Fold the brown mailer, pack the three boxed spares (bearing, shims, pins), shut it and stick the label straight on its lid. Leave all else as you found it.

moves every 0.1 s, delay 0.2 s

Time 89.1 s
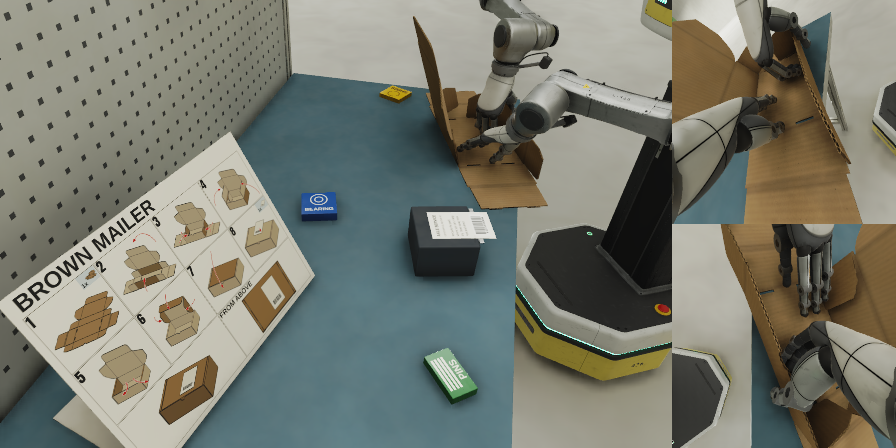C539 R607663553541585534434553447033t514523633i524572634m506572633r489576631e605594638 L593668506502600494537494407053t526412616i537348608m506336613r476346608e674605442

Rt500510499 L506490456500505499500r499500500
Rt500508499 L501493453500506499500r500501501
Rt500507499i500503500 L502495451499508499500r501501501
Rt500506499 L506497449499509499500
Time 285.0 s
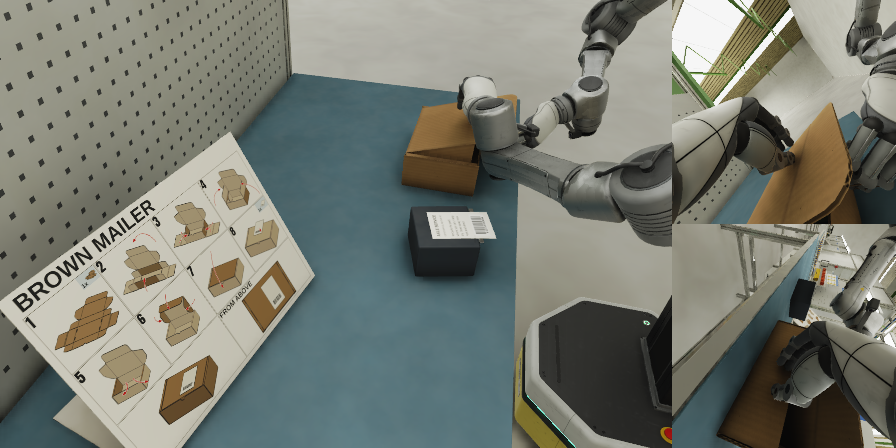C539 R593656520416543534462499408030t515527634i524573635m506574636r489575631e681612601 L575634515500577564496564423007t517460634i525437636m507436635r489436631e605595386

R520488543e527472531
R519488544e529471529
R519488544e530469527
R511484538499502498500t499497500i500504500m500503500r500503500e519470521 L502504499498500500500
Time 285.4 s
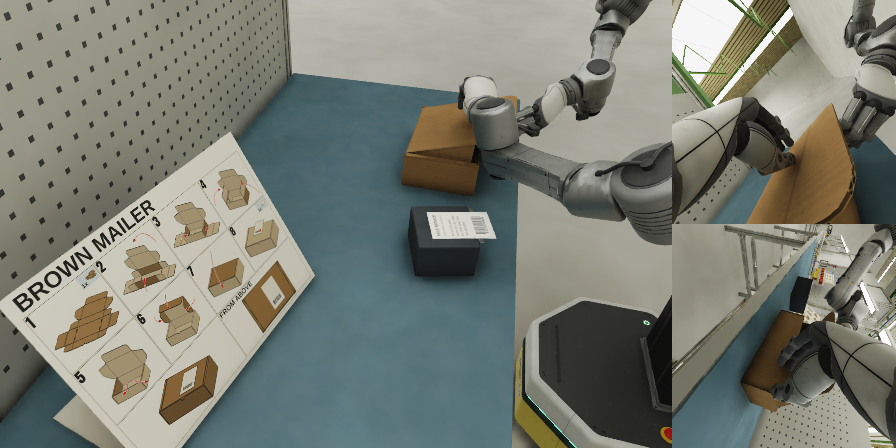C539 R602652537416543534462499407030t515527634i524573635m506574635r489575631e692602615 L576634515500577564496564423009t516462634i525437636m507436635r489436631e605595386

R497478527495507493500 L506513498495501501500
R484473517492511489500t499496500i500504500m500503500r500503500 L508522498493502501500
R480473513491512486500t499496500i500504500m500504500r500504500 L508525497492503502500e496501508
R481472514491512486500 L506520498494502501500e497501508
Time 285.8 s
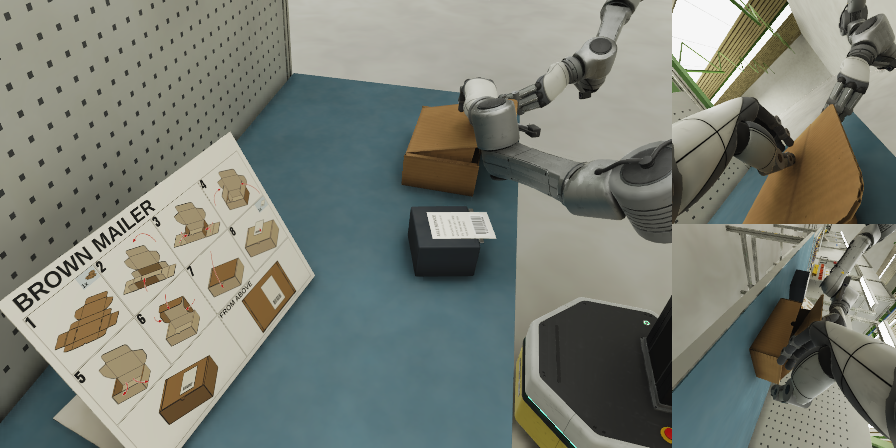C539 R606646552419547535459498409034t514525634i524576635m506576635r489577631e700589625 L577636515500579561496561421009t516462634i525437636m507436635r489436631e604594386

R482472514491512487500t499495500i500505500m500506500r500506500 L503509498497501501500e498501505
R483472514491512487500t500498500i500502500m500502500r500502500 Le499501503
R482474512491512487500t499495500i500505500m500504500r500505500 Lt499506501
R478478505491512487500t500498500i500502500m500501500r500502500 Lt499507501
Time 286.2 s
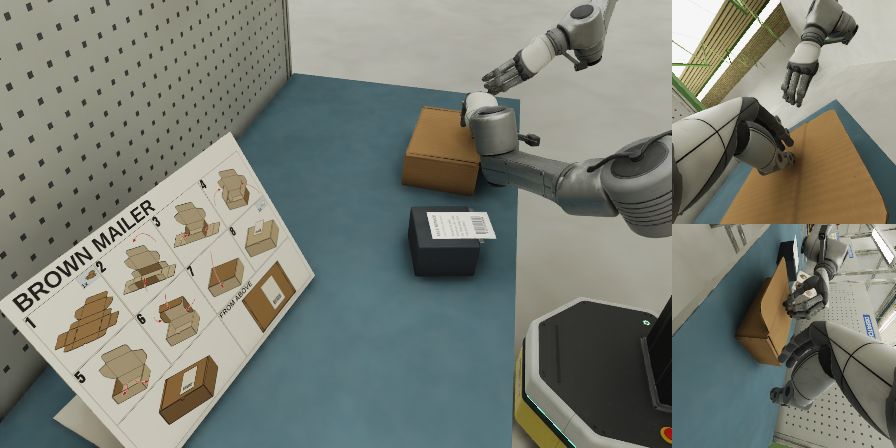C539 R598636559437566540443496418043t514521634i525581635m506581635r489581631e691578629 L578644514501583555492555417007t517460634i525437636m507436635r489436631e602594388

R473485495491512487500t499495500i500505500m500505500r500505500 Lt499507501
R469490485491512486500t500498500i500502500m500502500r500502500 Lt499508502
R467494479491512486500t499495500i500505500m500505500r500504500
R466496476491512487500t500498500i500502500m500502500r500501500e448495478
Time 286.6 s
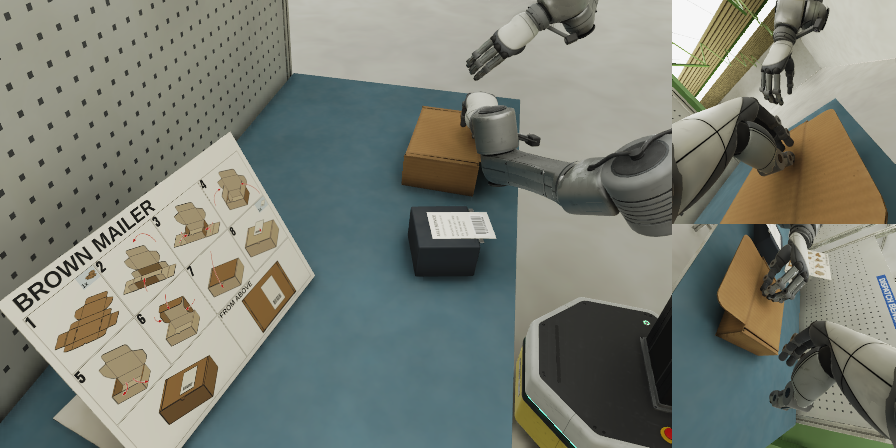C539 R589629561458582540430498429051t513517634i525585635m506584635r489586631e678569629 L578644514500584555492555417007t517460633i525437636m507436635r489436631e602593388

R466496475491512487500t499495500i500504500m500505500r500505500 Lt498509502
R466496476491512487500t500498500i500501500m500502500r500502500
R466496477491512487500t499495500i500505500m500505500r500505500
R466497477490512488500t500498500i500502500m500502500r500502500 Lt498510503
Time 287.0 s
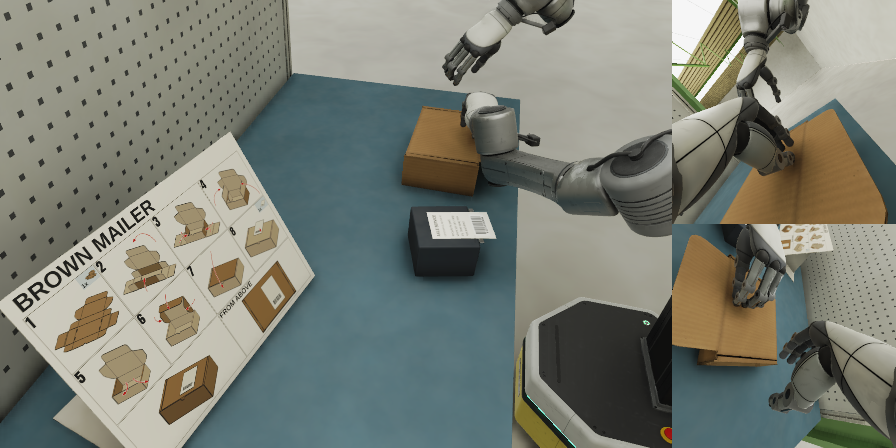C539 R576628552482592534419505442059t512513634i525589635m506589635r489589631e658566620 L578644514500584555492555417007t517460634i525437636m507436635r489436631e602593388

R466497477490512488500t499495500i500505500m500505500r500505500
R467498477491512488500t500498500i500502500m500502500r500502500 Lt498511503
R468500477491511488500t499495500i500505500m500505500r500505500
R472508478492509491500t500498500i500502500m500502500r500502500 Lt498512502
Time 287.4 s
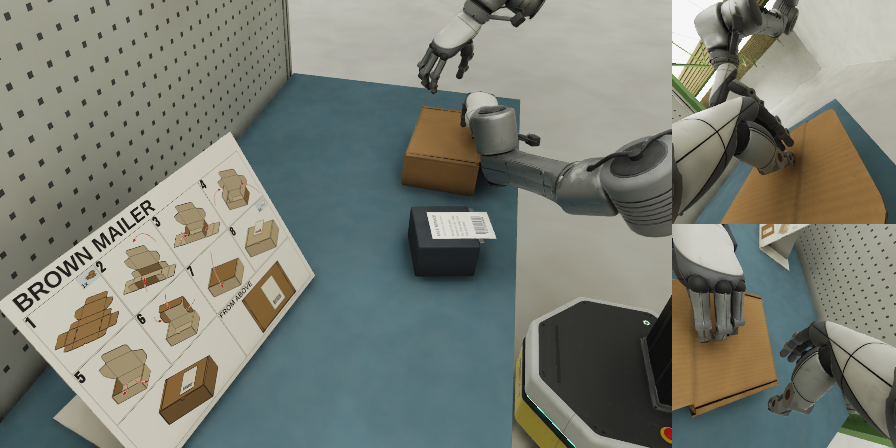C539 R563628542505597522412515455067t512509634i525593635m506593635r489593631e641564609 L578644514500584555492555417007t517460634i525437636m507436635r489436631e602593388

R480520479494506496500t499495500i500505500m500505500r500505500
R489530481496504500500t499493500i500507500m500507500r500507500 Lt498513502
R497537485497502504500t498490499i500510500m500510500r500510500 L502501500
R504537489498500505500e506529491 Lt498514502
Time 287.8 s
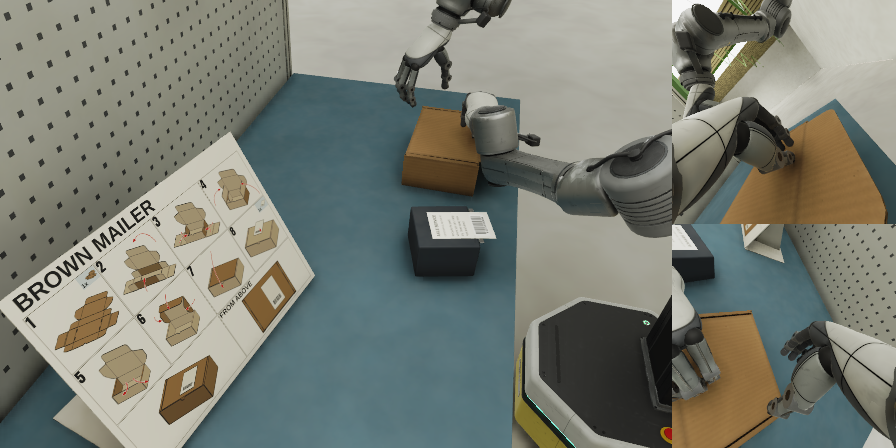C539 R552632532521597510410523465076t511505634i525597635m507597635r488598631e630566596 L578644514501584555492555417007t517460634i525437636m507436635r489436631e602593388

R509531493499500505500t499496500e510525497
R510521496500500504500e508518499
R507510499 Lt498514502
hold
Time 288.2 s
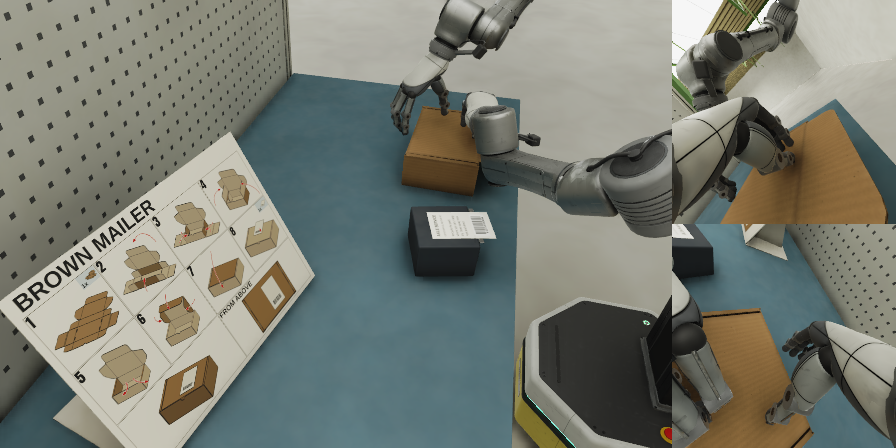C539 R552647527517598507408519465095t510495633i525607635m507607635r488607631e632576591 L578644514500584555492555417008t517461634i525437636m507436635r489436631e602593388

hold
Lt497514503
R502500500499500501500 L507499497496501501500
L518495493490503502500
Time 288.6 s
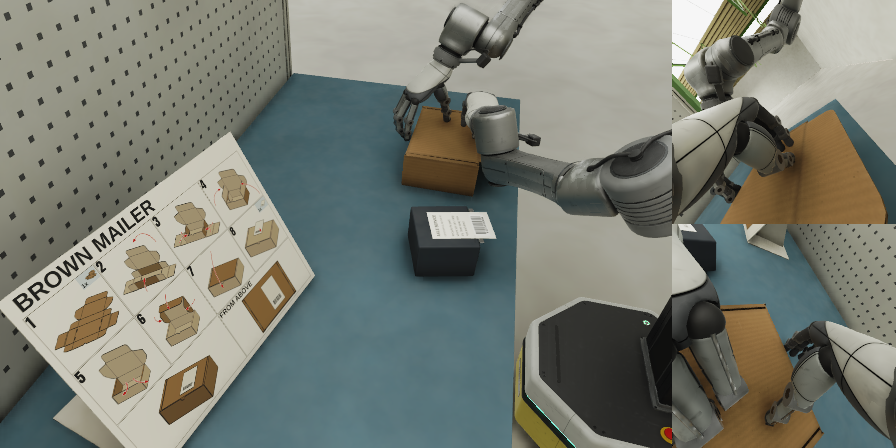C539 R553649526516598507408517466096t509495634i525607635m507607635r488608631e633578592 L579644514500583555492555417008t517461634i525437636m507436635r489436631e602593388

R502500501 L526494488486504504500t498513502
L529498484485505504500
Rt500501499 L529504482486505504500i500499500r500499500
L528508483487504504500t499504501
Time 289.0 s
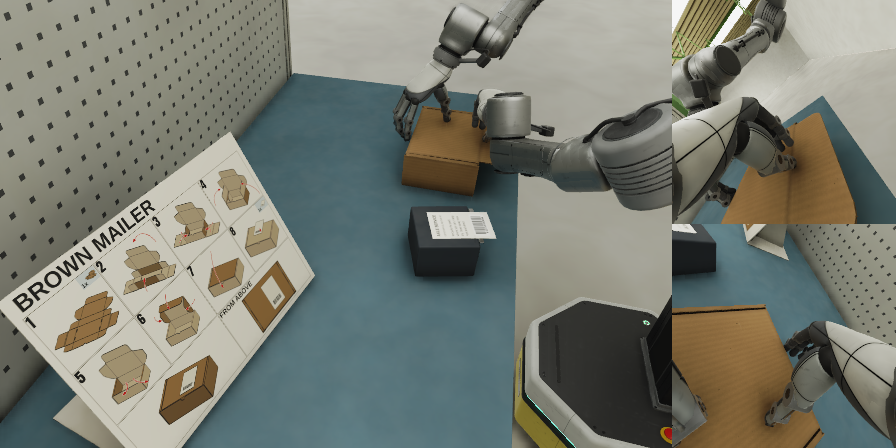C539 R553649526516599506408517465097t509494634i525607635m507607635r488608631e633578592 L585643510499590543487543410015t515468636i525437636m507436635r489436631e595582387

Rt500502500 L525513490490503503500t500502500
L522519499494503501500t500501500
L519522504497502500500t500499500
R501500500500500500500 L516521502t500499500
